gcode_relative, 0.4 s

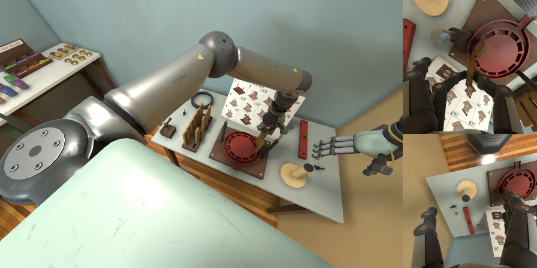R 497 -276 370, -1 0 -100, 0 100 0, 126, tips 0 -75 145, 23 74 147, 0 74 147, -23 74 147. L 616 -48 215, 6 -8 -100, -60 79 -10, 5, tips 0 13 144, 23 -78 144, 0 -10 146, -23 -89 140. Base. Camera 115 34 793, 45 28 -85, 52 -85 0

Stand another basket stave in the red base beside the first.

T2 G91 G1 X-8.8 Y4.1 Z-10.3 A0.1 B0.0 C0.2 S0.0
